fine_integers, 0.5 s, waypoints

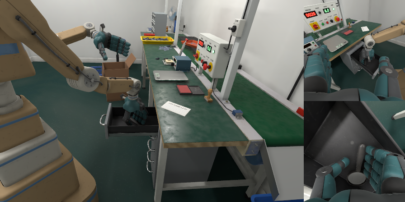R 547 -235 29, 1 0 -100, 100 -4 2, 50, tips 0 -30 181, 43 46 184, 14 46 184, -14 46 184, -43 46 184. L 639 17 405, 8 -90 -42, -99 -4 -11, 156, tips 0 97 180, 43 -93 183, 14 -93 183, -14 -93 183, -43 -93 183. Camera -87 -872 715, 68 53 -51, 64 -77 5
54720,-23546,2869,22604,21625,123,4970,0,-2979,18077,4273,4572,18413,1424,4567,18413,-1424,4567,18413,-4273,4577,18413,63945,1702,40546,15262,-15729,10905,15640,0,9662,18023,4273,-9339,18343,1425,-9339,18343,-1424,-9339,18343,-4273,-9339,18343

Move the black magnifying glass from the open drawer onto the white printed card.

54202,-23248,2791,21697,22575,-40,4640,0,-2799,18082,4273,5649,18343,1424,3275,18309,-1424,3275,18309,-4273,5354,18343,63931,1702,40560,15260,-15735,10917,15640,0,9662,18022,4273,-9340,18342,1425,-9340,18342,-1424,-9340,18342,-4273,-9340,18342
